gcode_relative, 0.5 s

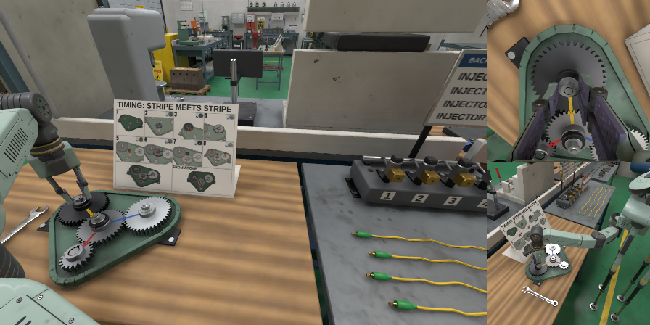R 550 569 81, 0 0 -100, 88 -48 0, 27. Base. Camera 242 19 484, 80 18 -57, 22 -98 0

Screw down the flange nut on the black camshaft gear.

G91 G1 X0.0 Y0.0 Z0.0 A0.0 B0.0 C64.2 S26.6
